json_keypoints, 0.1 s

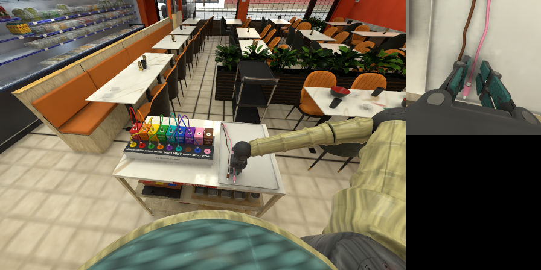R 524 -290 931, 13 -5 -99, -33 -94 1, 24. Base. Head -11 46. Camera 130 -17 1685, 68 -14 -72, -19 -98 0
{"arm": {"points": [509.0, -283.5, 1049.6, 531.8, -269.0, 930.6, 517.0, -310.5, 930.8]}, "base": [0.0, 0.0, 0.000], "head": [-0.196, 0.801]}

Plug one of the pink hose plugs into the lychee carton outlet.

{"arm": {"points": [497.9, -280.8, 1049.5, 518.9, -264.5, 930.4, 504.0, -306.5, 930.3]}, "base": [0.1, 0.0, 0.000]}
